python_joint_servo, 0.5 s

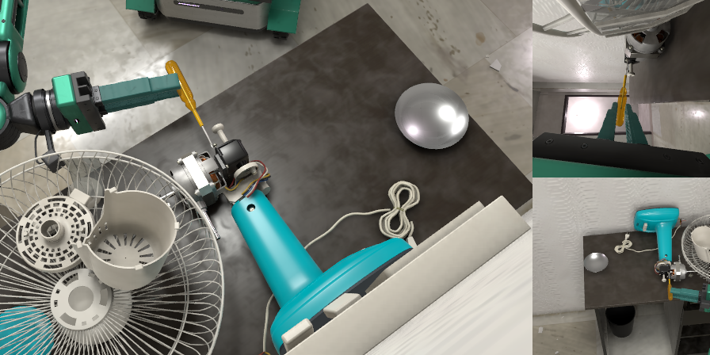R joints 20 94 82 36 0 98 -2, 981 144 78, -42 90 -6, -9 -11 -99, 17. Camera 1404 372 901, -34 -6 -94, -17 98 0
arm.servo_j([0.342, 1.633, 1.423, 0.623, -0.004, 1.717, -0.028])
arm.gripper.move(0.017)

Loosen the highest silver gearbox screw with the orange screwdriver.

arm.servo_j([0.307, 1.306, 0.988, 0.780, -0.177, 1.567, -0.085])
arm.gripper.move(0.000)
